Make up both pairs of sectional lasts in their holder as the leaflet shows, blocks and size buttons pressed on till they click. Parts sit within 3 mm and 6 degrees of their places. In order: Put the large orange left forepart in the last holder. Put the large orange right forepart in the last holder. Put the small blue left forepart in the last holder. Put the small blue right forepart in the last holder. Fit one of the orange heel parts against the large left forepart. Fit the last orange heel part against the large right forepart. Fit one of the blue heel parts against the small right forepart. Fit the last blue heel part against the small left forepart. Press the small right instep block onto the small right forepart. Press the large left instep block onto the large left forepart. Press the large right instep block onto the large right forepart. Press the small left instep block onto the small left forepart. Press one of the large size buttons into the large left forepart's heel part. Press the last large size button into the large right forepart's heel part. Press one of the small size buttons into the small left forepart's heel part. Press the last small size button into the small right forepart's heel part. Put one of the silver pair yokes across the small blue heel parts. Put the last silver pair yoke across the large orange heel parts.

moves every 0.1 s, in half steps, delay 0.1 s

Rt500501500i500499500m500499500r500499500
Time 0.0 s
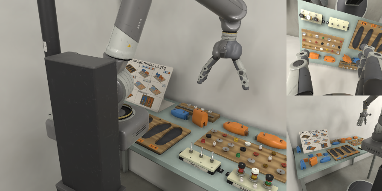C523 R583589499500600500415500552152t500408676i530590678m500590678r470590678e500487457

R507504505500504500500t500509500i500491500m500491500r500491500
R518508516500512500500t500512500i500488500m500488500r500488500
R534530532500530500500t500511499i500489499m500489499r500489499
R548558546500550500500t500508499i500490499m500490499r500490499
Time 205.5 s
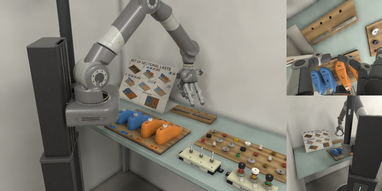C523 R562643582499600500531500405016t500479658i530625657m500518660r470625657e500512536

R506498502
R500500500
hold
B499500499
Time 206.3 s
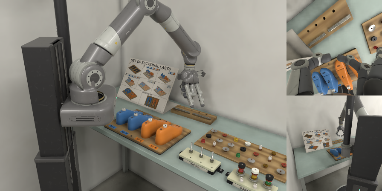C523 R559642575500600500525500403016t500479658i530625657m500518660r470625657e493513532

B471500484
B487500495
hold
hold
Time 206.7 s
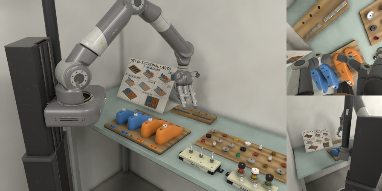C523 R553642572500600500523500403016t500479658i530625657m500518660r470625657e486513531

hold
hold
hold
hold
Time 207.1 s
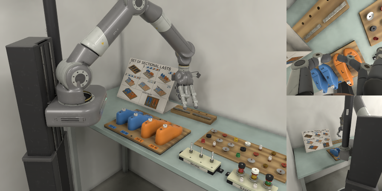C523 R553642571500600500522500402016t500479658i530625657m500518660r470625657e487513530

hold
hold
hold
R513496504500508500500
R529496508500520500500
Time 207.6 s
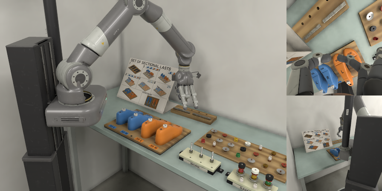C523 R554642571500600500521500402016t500479658i530625657m500518660r470625657e487513531

R551514515500540500500
R570534520500558500500
R580542522500566500500
R582544522502566498500
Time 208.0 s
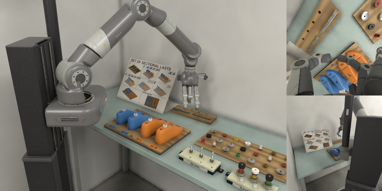C523 R566647575499600499486499401016t500479658i530625657m500518660r470625657e495526538

R580552522502566498500
R574560521502562498500
R553558514500540498500
R529546506502518498500
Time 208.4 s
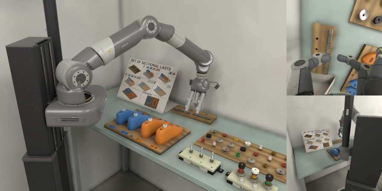C523 R583659580499600499442499418016t500479658i530625657m500518660r470625657e503547544

R512530502502506498500
R504518499502502498500
R500508500
hold
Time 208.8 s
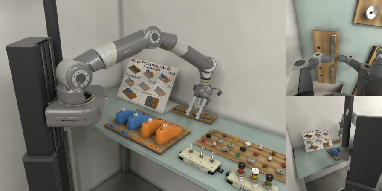C523 R586665580500600500438500422016t500479658i530625657m500518660r470625657e505551544

hold
hold
hold
R502518502
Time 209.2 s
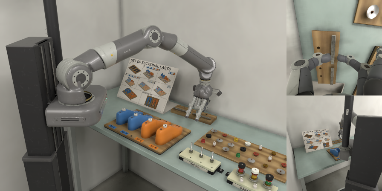C523 R585665580500600500438500422016t500479658i530625657m500518660r470625657e505551544

R503534504
R503534504
R502522502
R500510498
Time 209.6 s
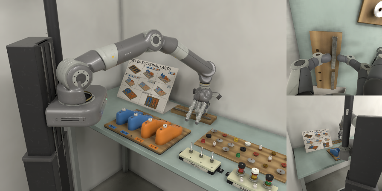C523 R586671581500600500438500421016t500479658i530625657m500518660r470625657e506556545

hold
hold
Rt500504500m500496500
Rt500505500m500495500
Rm500495500
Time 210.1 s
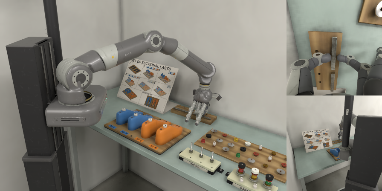C523 R586672581500600500438500422012t500481658i530625657m500517660r470625657e506556545

Rt500504500m500495500
Rt500498500m500495500
Rt500500499m500498499
Rt500503497i500496504m500494496r500497503
Rt500507496i500493506m500492494r500493506
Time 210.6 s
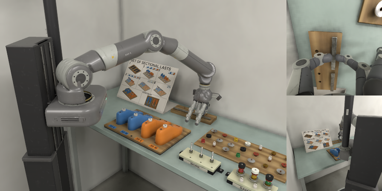C523 R586672581500600500438500422007t500482658i530625657m500512660r470625657e506556545

Ri500493506m500490494r500493506
Rt500508497i500492506m500489494r500492506
Ri500492506r500492506
Rt500508496i500492506r500492506
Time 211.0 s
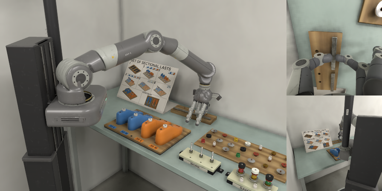C523 R586672581500600500438500422006t500483658i530616664m500513660r470616664e506556545

Ri500492505r500492505
R500496500i500492505m500488493r500492505
R500472500i500492505r500494504
R496440501500498500500i500492504r500493504
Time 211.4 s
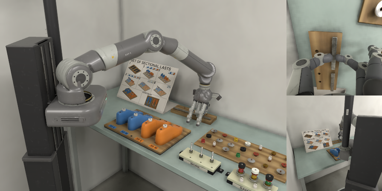C523 R586671581500600500438500422006t500483658i530606671m500513660r470606671e506555545

R479412495500490500500r500496502
R456402490498476500500
R433418486498454500500i500495502r500498501e458394476
R418444482500436502500r500497501e458400466
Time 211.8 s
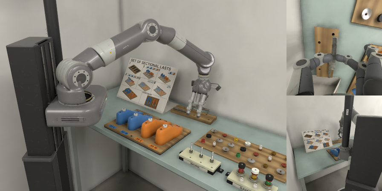C523 R579652580501600500449501414006t500483658i530599674m500513660r470601674e498535542

R412464479500428502500e458412466
R410476481498426502500r500497501
R410484481498424502500r500496501
R412488481498426502500
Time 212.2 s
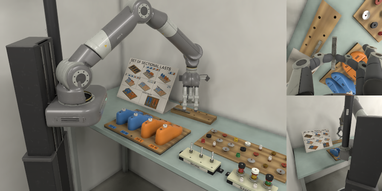C523 R560645575500600500503500400006t500483658i530595676m500513660r470597675e489517534

R412492481500426502500
R410494481500426502500
R410496481498428502500
R412498481498428500500
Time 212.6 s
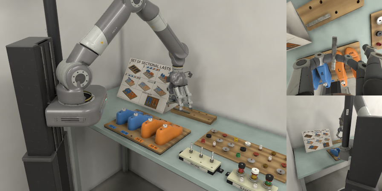C523 R540644571500600500558500418006t500483658i530595676m500513660r470594676e481506526

R412500481500428500500
R410498481500426502500
R412498481498426502500
R412500483498428502500
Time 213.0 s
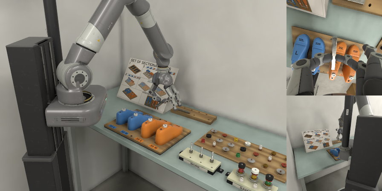C523 R520643567501600500593500463006t500483658i530595676m500513660r470594676e473499520

R412502483498428502500
R412500481498428502500
R412500481500428502500
R412502481500428502500
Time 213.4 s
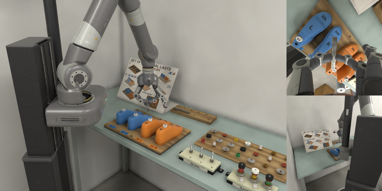C523 R500644563500600500598500519006t500483658i530595676m500513660r470594676e466494515

R412504481498428502500
R414506483498430500500
R429508484500448500500
R448512488500468502500
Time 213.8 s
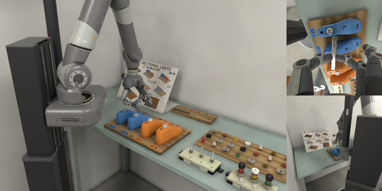C523 R481645559501600499574500567006t500483658i530595676m500513660r470594676e460491513

R473514494500484502500
R490514500
hold
R500502500
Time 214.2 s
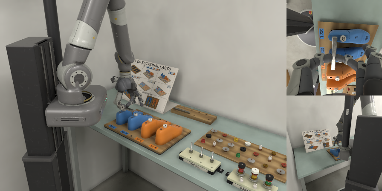C523 R475648558500600500566500575006t500483658i530595676m500513660r470594676e460491514

hold
hold
hold
R500510498
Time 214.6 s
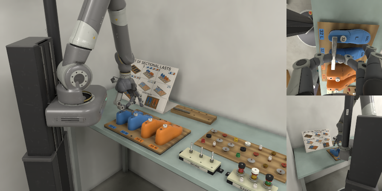C523 R476648558500600500567500574006t500483658i530595676m500513660r470594676e461491514

R500522498
R500524498e523514517
R500520500e519512515
R500518498e511510517
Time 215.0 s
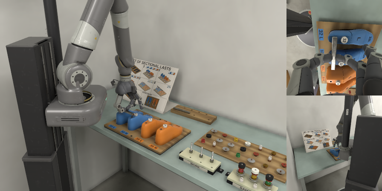C523 R476653558500600500567500574006t500483658i530595676m500513660r470594676e465494518

R500516500e506510515
R500512500
R500506500
hold
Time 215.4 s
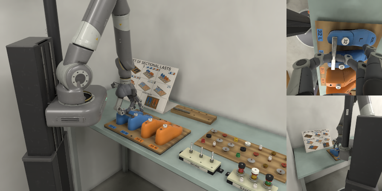C523 R476656558500600500567500574006t500483658i530595676m500513660r470594676e466495521

R500502500
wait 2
Rt500505497m500491495
R498498500t500502499m500497498
Rt500499500m500501500
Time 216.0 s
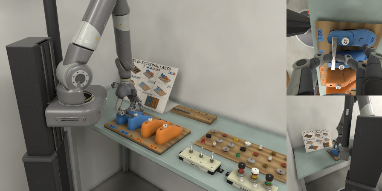C523 R476656558500600500567500574006t500483658i530595676m500513660r470594676e466495521

R502494500t500498500m500502500
R514478502498508500500t500496500m500504500
R533466505500518500500t500497500i500507497m500504500r500507497
R554474512500542500500i500518490m500504500r500515492
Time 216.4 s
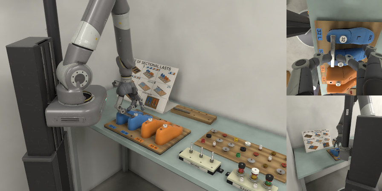C523 R479651558500600499572500570012t500480658i530596676m500516660r470595675e465494517

R571488516500566500500t500499500i500520488r500521488
R580494518500576500500i500518488r500519488
R579496516500576500500i500513490r500515489
R579498516500576500500i500509493r500509493
